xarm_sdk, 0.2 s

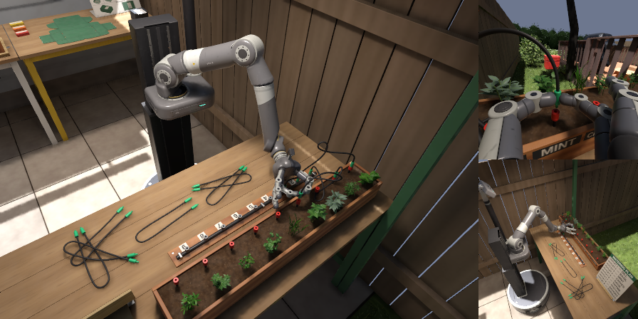R 782 190 988, 97 -25 -5, -25 -97 3, 4, tips 0 -16 158, 30 95 176, 0 11 160, -30 95 177. Base. Camera 1258 -405 1873, -59 39 -70, 52 85 4
arm.set_servo_cartesian([782.2, 189.6, 987.5, 144.3, -86.7, 21.4])
arm.set_gripper_position(21)
arm.move_thumb(0.0, -15.9, 157.7)
arm.move_index(30.3, 94.7, 176.3)
arm.move_middle(0.0, 11.3, 160.5)
arm.move_ring(-30.3, 94.6, 176.5)
base.move(0.0, 0.0, 0.0)

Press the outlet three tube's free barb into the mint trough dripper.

arm.set_servo_cartesian([783.1, 189.4, 985.6, 146.2, -86.6, 19.6])
arm.set_gripper_position(0)
arm.move_thumb(0.0, -0.5, 148.2)
arm.move_index(30.3, 94.6, 176.4)
arm.move_middle(0.0, -14.8, 141.4)
arm.move_ring(-30.3, 94.5, 176.6)
base.move(0.1, 0.0, 0.0)
